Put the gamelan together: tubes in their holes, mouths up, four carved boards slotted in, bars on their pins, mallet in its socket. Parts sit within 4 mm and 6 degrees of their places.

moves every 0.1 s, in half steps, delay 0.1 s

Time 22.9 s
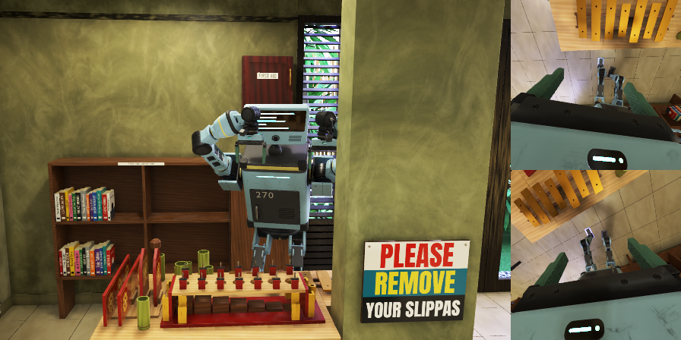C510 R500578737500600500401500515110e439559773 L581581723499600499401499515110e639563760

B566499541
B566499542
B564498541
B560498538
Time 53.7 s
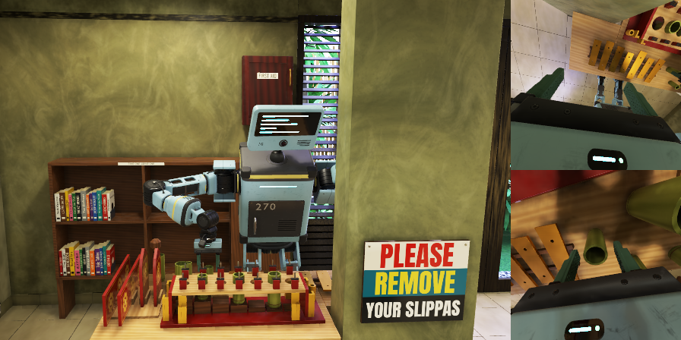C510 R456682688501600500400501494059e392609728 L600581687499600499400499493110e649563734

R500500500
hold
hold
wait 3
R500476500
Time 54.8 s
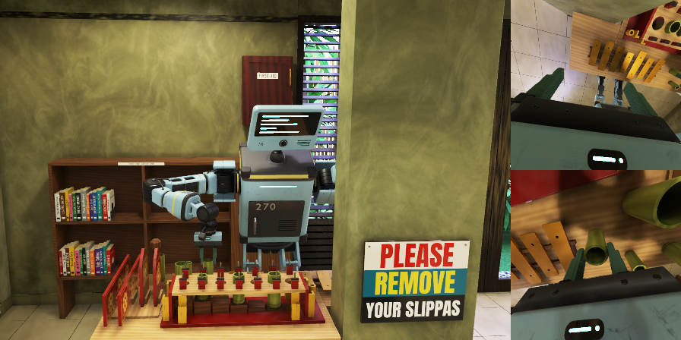C510 R456669687501600500400501494039e391605730 L600581687499600499400499493110e649563734

R502392495
R507402474e515460477
R517412449
R525434426
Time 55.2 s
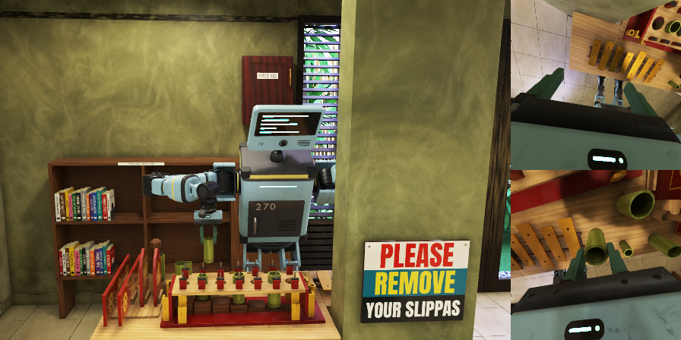C510 R457646684501600500400501494039e394597725 L600581687499600499400499493110e649563734

R529454409
R533466402
R532468400
R532470400e566478438
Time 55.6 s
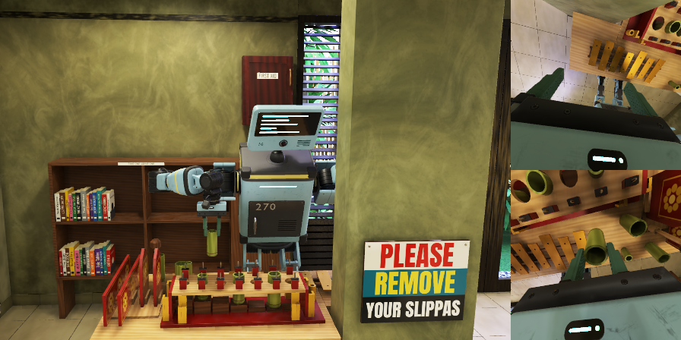C510 R463636664501600501400501493039e406593711 L600581686499600499400499493110e649563734

R532474400e572478442
R532486400e575486445
R530508405
R520550435
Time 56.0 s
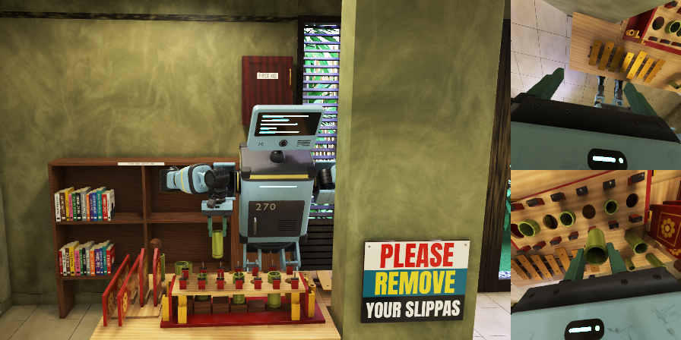C510 R470631643501600501400501493039e422590699 L600581687499600499400499493110e649563734

R509586467
R500588489
R499564498
R498534501
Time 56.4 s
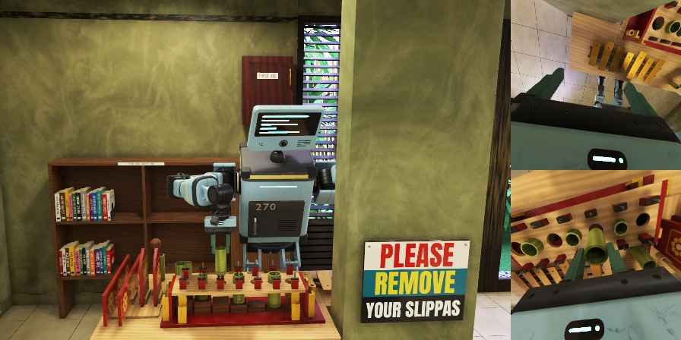C510 R472647636501600500400501494039e424598696 L600581686499600499400499493110e649563734

R501512502
hold
hold
R498506501
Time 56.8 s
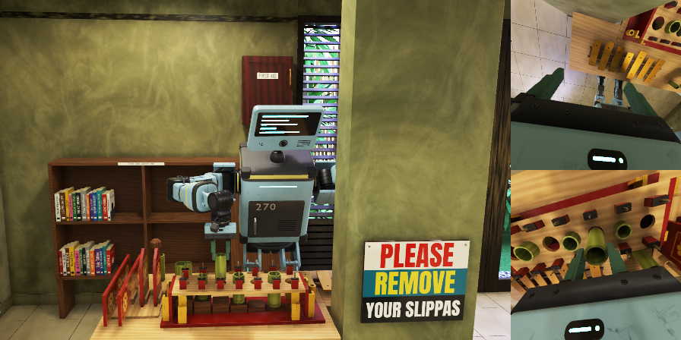C510 R472650636501600500400501494039e424598696 L600581687499600499400499493110e649563734

R498510501
R500516500
R499520498
R500520500
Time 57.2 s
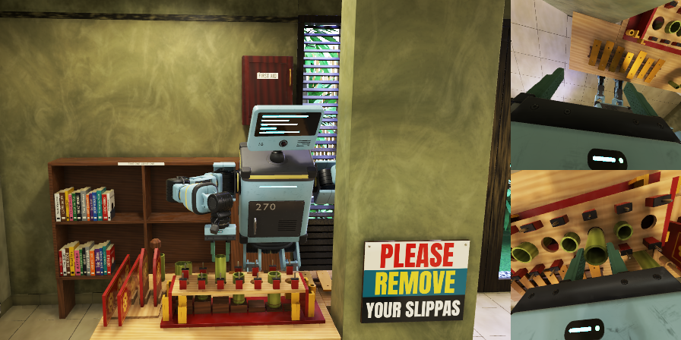C510 R472652636501600500400501494039e424600696 L600581687499600499400499493110e649563734

R500514500
hold
R500502500
hold
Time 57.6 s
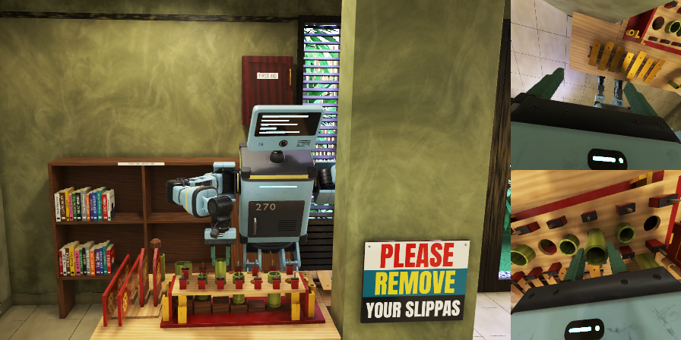C510 R472655636501600500400501494039e424601696 L600581687499600499400499493110e649563734

hold
R500516500
R500534500
R500546500
R500548500
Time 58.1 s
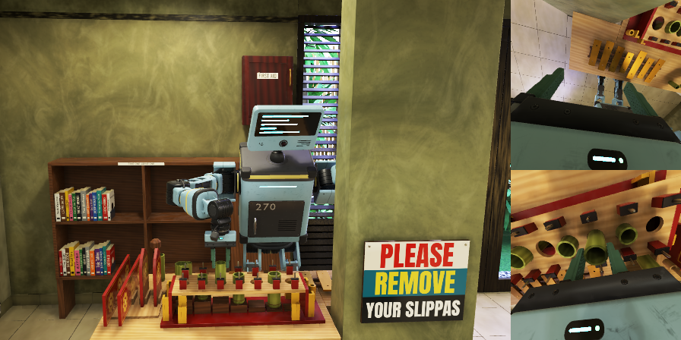C510 R472661636501600500400501494039e424604696 L600581687499600499400499493110e649563734

R500546500
R500540500500500500510
R500522500500500500507
hold
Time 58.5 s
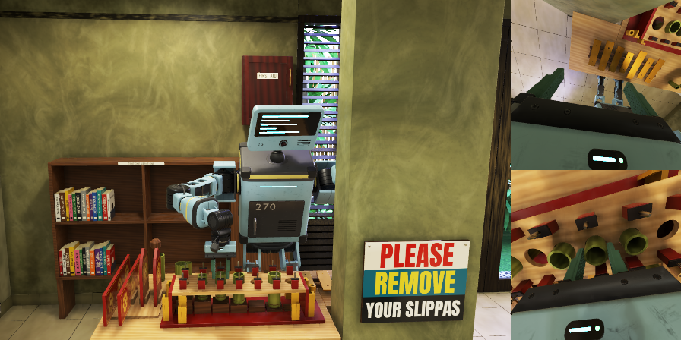C510 R472669636501600501400501494046e424607696 L600581687499600499400499493110e649563734

hold
R500496500
R500476500e498482501
R497454503
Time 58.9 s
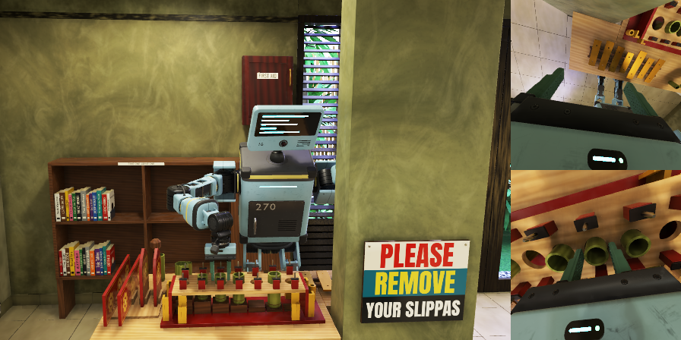C510 R472667636501600500400501494046e424606696 L600581686499600499400499493110e649563734

R482434515
R461428532
R438450552
R425480567500500500528
